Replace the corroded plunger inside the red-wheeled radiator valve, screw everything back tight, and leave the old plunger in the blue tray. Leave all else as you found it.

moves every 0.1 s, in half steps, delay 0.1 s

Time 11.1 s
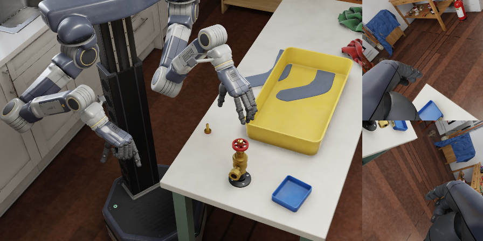C542 R432780517492594467598500478072t515488623i515605624m506544574r490540566l478539560e344763562 L521752537497599487443509582096t515512623i521394624m504394625r487393622l472396602e469762594

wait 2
R501498504
R502498506
R502498506
hold
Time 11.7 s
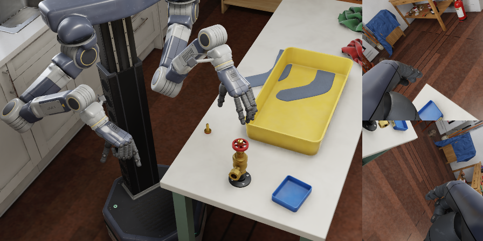C542 R432780518492594467597500478072t515488623i515605624m506544574r490540566l478539560e344763562 L521752537497599487443509582096t515512623i521394624m504394625r487393622l472396602e469762594

hold
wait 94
Rt500505502i500490502 L504510509t500495501i500504501m500505500r500505500l500503502
Rt500512502i500483502 L507524514499500503500t500489501i500512501m500512500r500512500l500509505
Rt500511501i500484501 L513542523501500504500t500489501i500513501m500512500r500512500
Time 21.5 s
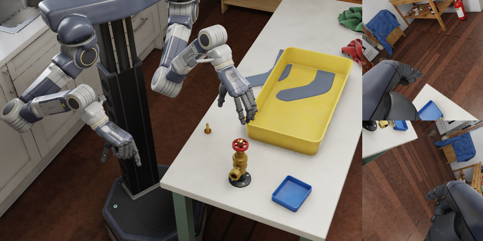C542 R432780518492594467598500478070t515489623i515603624m506544574r490540566l478539560e344763562 L521753537497599487443509582096t515511623i521395625m504395625r487394622l472396603e469763594

Rt500512500i500489500 L517558529502502506500t500494500i500505500m500505500r500505500l501508504
Rt500509500i500489500 L522574536503502508500t500495500i500503500m500505500r500505500l501503501
Rt500511500i500488500 L525584541503500508500t500490501i500505500m500503500r500503500l500502501
Rt500511500i500489500 L526586543503500508500t500498500i500502500
